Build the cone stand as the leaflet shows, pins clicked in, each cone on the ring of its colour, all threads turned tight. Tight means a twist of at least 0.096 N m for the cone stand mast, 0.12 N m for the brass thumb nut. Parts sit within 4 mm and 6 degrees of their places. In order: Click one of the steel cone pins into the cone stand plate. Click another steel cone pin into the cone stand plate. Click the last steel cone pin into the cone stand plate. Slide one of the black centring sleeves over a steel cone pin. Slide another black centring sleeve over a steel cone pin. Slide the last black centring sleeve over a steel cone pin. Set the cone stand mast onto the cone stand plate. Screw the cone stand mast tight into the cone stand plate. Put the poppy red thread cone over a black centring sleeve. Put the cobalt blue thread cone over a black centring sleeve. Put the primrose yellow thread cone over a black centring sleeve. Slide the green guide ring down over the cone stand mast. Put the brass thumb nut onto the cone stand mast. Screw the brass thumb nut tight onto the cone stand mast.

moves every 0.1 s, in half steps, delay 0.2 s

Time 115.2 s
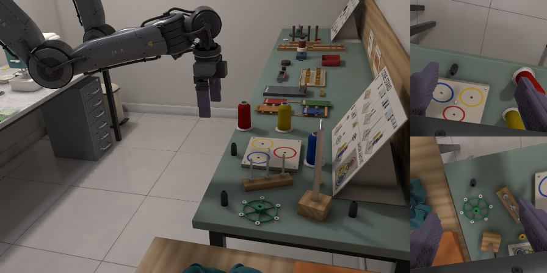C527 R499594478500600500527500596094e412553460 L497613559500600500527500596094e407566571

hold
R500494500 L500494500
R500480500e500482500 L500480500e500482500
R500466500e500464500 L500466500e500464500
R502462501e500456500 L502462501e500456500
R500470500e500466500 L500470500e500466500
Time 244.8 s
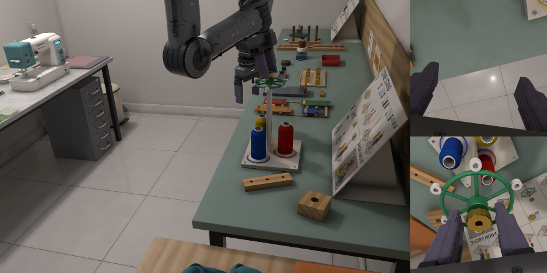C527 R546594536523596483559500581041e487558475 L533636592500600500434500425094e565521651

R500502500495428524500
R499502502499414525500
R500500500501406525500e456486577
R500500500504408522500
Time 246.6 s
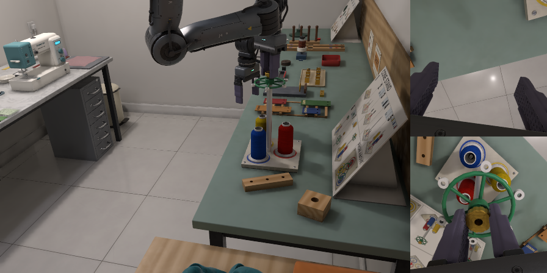C527 R546595536500600500445500583029e472554498 L533636592500600500434500425094e566521651

R500500500501566498500
R500500500501584498500
R500500500500596500500e505504474
R500500500500600500500
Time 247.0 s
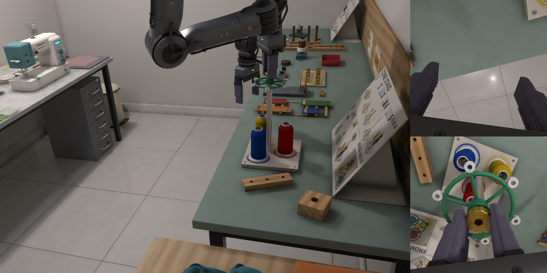C527 R546595536500600500483500598029e473555494 L533636592500600500434500425094e565521651

R500500500501600498500
R500500500501600498500
R500500500500600500500e509504476
R500500500502600501500
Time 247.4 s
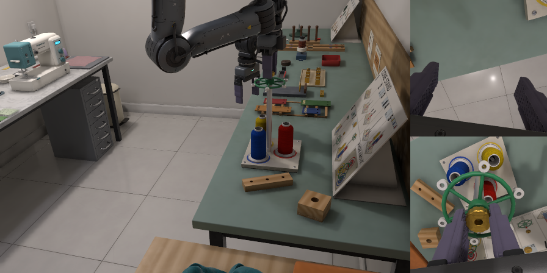C527 R546595536500600500555500583029e475556487 L533636592500600500434500425094e565521651

R500500500501600498500
R500500500501600498500
R500500500500598500500
R500500500500588500500
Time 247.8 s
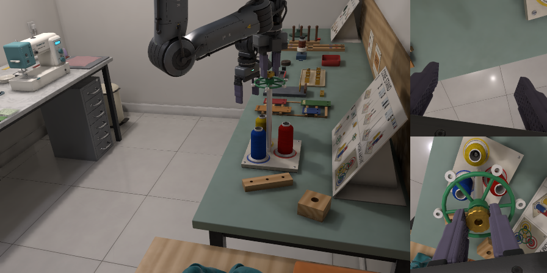C527 R546595536500600500598500522029e477557481 L533636592500600500434500425094e565521651

R500500500501576498500
R500500500501556498500e521502470
R500500500500534500500e522502475
R501500498500516500500
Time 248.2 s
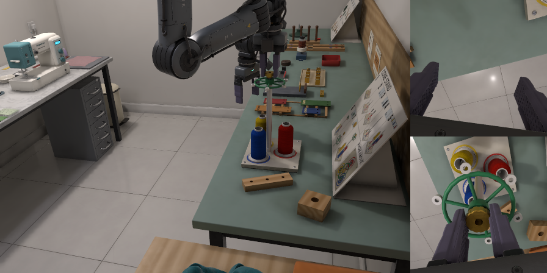C527 R546595536500600500591500460029e481557476 L533636592500600500434500425094e565521651

R500500500
hold
hold
R500500500500498500512
R500500500500494500500
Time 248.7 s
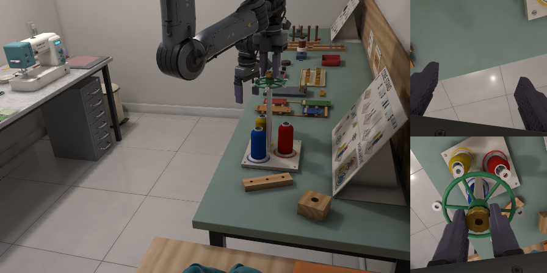C527 R546595536500600500586500450029e484558473 L533636592500600500434500425094e565521651

R500500500500484500500
R500500500500470500500
R500500500500446500500
R500500500500422500500
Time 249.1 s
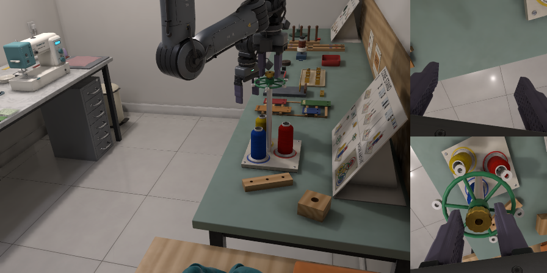C527 R546595536500600500589500455041e484558473 L533636592500600500434500425094e566521651

R500500500500404500500
R500500500500392500500
R500500500500386500500
R500500500500384500500e479496531
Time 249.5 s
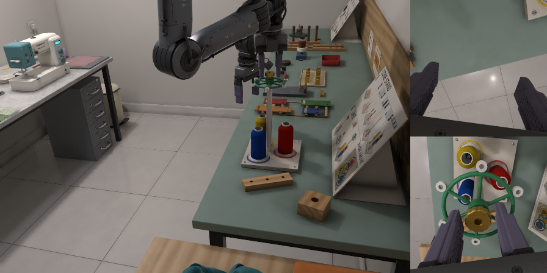C527 R546595536500600500600500509041e481558476 L533636592500600500434500425094e566521651

R500500500500384500500
R500500500500386500500
R500500500500386500500
R498500499498386499500e488496536
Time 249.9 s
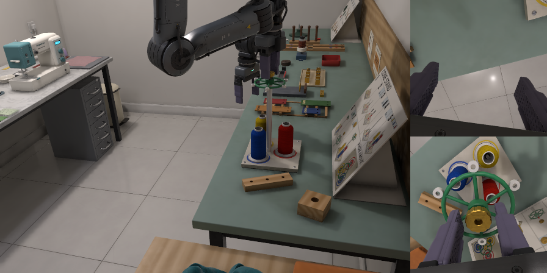C527 R546595536500600500556500583041e477557482 L533636592500600500434500425094e566521651

R500500500498396499500
R500500500500412500460
R500500500500438500500
R500500500499464502500
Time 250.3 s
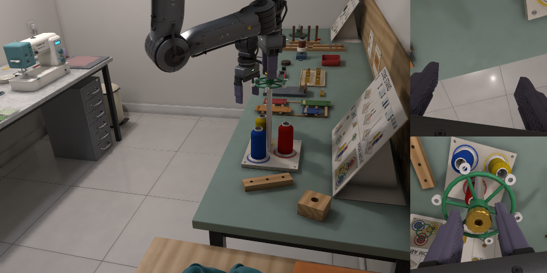C527 R546595536501600500476500597041e474556490 L533636592500600500434500425094e565521651

R500500500499494502500
R500500500500524500500
R500500500500554500500
R500500500500578500500
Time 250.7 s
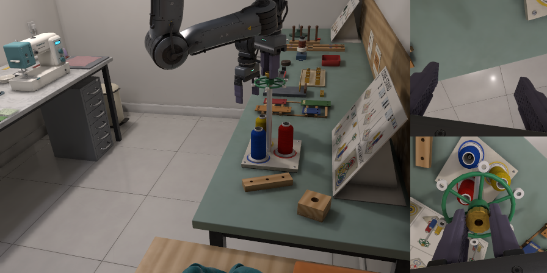C527 R546595536500600500449500586029e473555492 L533636592500600500434500425094e566521651

R500500500500598500500e510504472
R500500500500610500500
R500500500500616500500
R500500500500616500500e514504471
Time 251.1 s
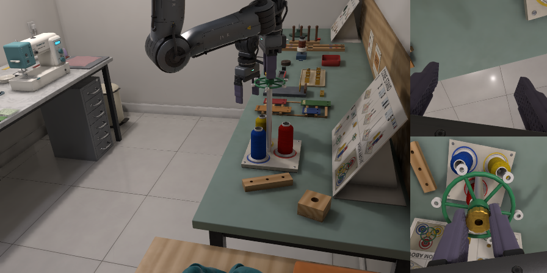C527 R546595536500600500502500600029e475556487 L533636592500600500434500425094e566521651

R500500500500616500500
R500500500500616500500
R500500500500616500500
R500500500500614500500e519502476
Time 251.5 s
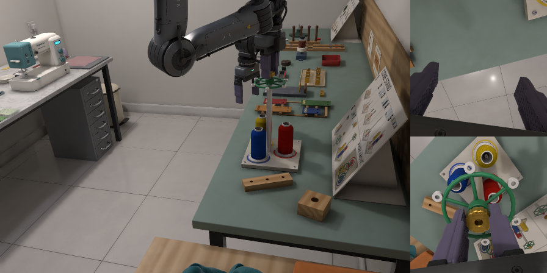C527 R546595536500600500579500562029e478557480 L533636592500600500434500425094e565521651

R500500500500604500500
R500500500500588500512
R501500498500562500500
R500500500500538500500
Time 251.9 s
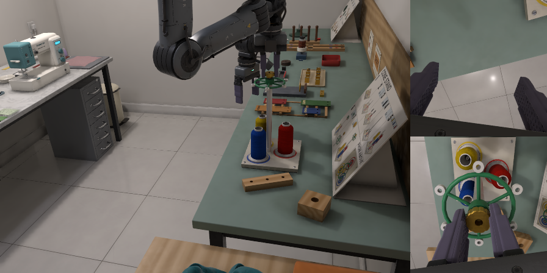C527 R546595536500600500598500482029e482558474 L533636592500600500434500425094e565521651

R500500500500506500500e511500491
R500500500500476500500e505500495
R500500500498446499500
R498500499500422500500
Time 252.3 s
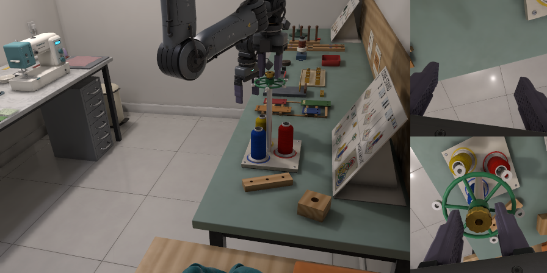C527 R546595536500600500589500454041e485558472 L533636592500600500434500425094e565521651

R500500500500402500500
R500500500500390500500
R500500500500386500500e477498531
R500500500500384500500
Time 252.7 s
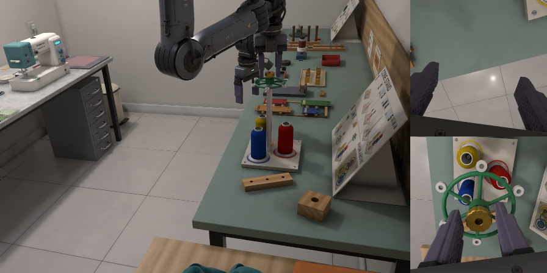C527 R546595536500600500600500508041e482558474 L533636592500600500434500425094e566521651

R500500500500384500500
R500500500498384499500
R500500500500384500500
R500500500500386500500e485494539
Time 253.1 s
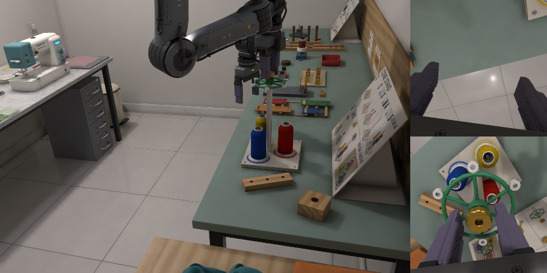C527 R546595536500600500557500582041e478557480 L533636592500600500434500425094e565521651

R500500500500396500500
R500498500498412499460
R500500500498436499500
R500500500499462502500
